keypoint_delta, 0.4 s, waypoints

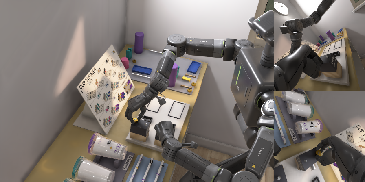R 55 1102 1137, 0 100 0, -96 0 -28, 14, tips 12 32 123, 24 61 125, 4 62 125, -10 43 56, -22 42 51. L 191 1110 1064, -4 84 54, 9 55 -83, 0, tips 21 -44 80, 17 -47 124, 6 -43 75, -10 -40 67, -22 -39 60. Base. Camera 2029, 3 63 77, 100 -6 0

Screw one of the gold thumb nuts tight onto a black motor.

R498500500506501502497501500t500499500i500501500m500501500r500500500l500500500 L500512501501502496501503496t500500500i502511495m500500501r500500501l500500501 B500500500
